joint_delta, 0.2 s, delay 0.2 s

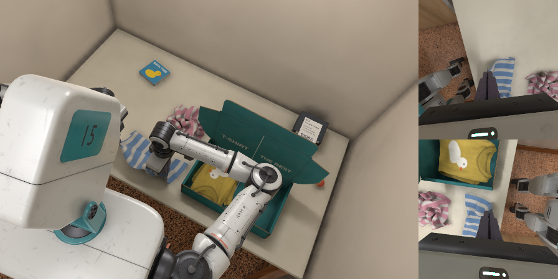R joints 80 24 -89 112 80 -91 8, 375 -49 123, 2 0 -100, -98 17 -2, 3. L joints 80 41 -87 113 81 -89 -29, 412 152 123, 2 0 -100, 98 -18 2, 3. Torso joints 404. Base. Camera -27 -229 1179, 47 6 -88, 32 -94 11

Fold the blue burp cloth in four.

R461493471539460518551502 L459527476557459523536501 B500500500
